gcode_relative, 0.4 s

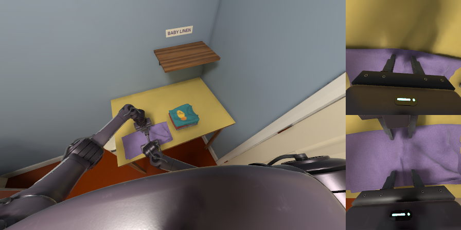R 424 91 17, 48 12 -87, 24 -97 0, 43. L 538 118 14, 5 1 -100, 23 -97 0, 43. Base. Camera 123 -12 796, 54 -10 -83, -18 -98 0

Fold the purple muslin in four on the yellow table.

T1 G91 G1 X0.0 Y0.0 Z0.0 A0.1 B-0.2 C-0.1 S34.5
T2 G91 G1 X-0.1 Y-0.2 Z-0.4 A0.0 B0.0 C0.0 S33.8
